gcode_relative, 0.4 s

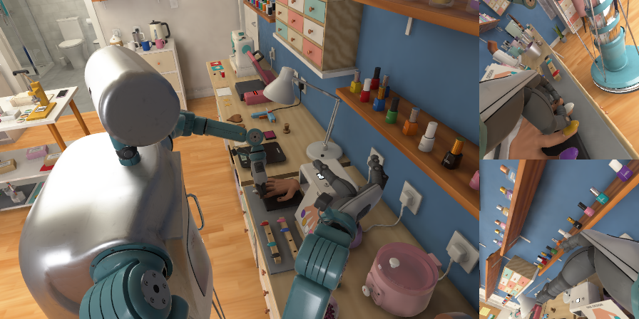R 470 -47 483, 10 98 14, 99 -9 -9, 96, tips 15 -12 123, 21 106 124, 4 106 125. L 365 364 58, 0 2 -100, -2 100 2, 8, tips 18 -31 104, 17 -64 108, 6 -44 73. Base. Camera 203 -489 863, 9 80 -59, 98 -18 -9

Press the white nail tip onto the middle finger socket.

T2 G91 G1 X0.9 Y0.3 Z7.5 A0.0 B0.0 C0.0 S15.5
T2 M100 (thumb) 0.2 0.9 1.4
